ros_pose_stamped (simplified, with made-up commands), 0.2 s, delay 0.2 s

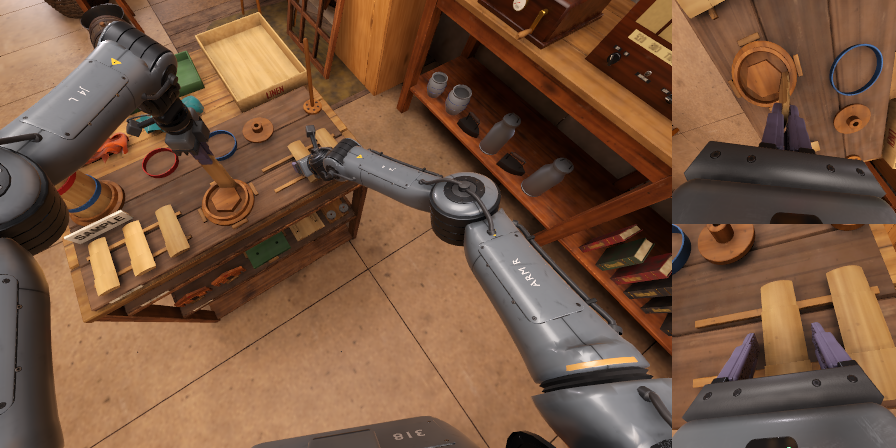R 725 19 879, 61 27 -74, 41 -91 0, 74. L 662 273 1032, 2 -1 -100, 99 -10 2, 9. Base. Camera 215 -8 1594, 36 -5 -93, -14 -99 0
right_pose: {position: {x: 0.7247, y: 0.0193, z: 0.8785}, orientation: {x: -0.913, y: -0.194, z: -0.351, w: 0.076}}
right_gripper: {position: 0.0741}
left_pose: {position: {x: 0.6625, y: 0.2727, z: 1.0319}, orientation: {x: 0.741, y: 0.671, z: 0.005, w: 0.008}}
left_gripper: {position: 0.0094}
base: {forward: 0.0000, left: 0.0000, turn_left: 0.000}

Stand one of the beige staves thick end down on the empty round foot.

right_pose: {position: {x: 0.7248, y: 0.0196, z: 0.8786}, orientation: {x: -0.913, y: -0.194, z: -0.351, w: 0.076}}
right_gripper: {position: 0.0421}
left_pose: {position: {x: 0.6626, y: 0.2724, z: 1.0318}, orientation: {x: 0.741, y: 0.671, z: 0.005, w: 0.008}}
left_gripper: {position: 0.0353}
base: {forward: -0.0002, left: 0.0001, turn_left: 0.000}
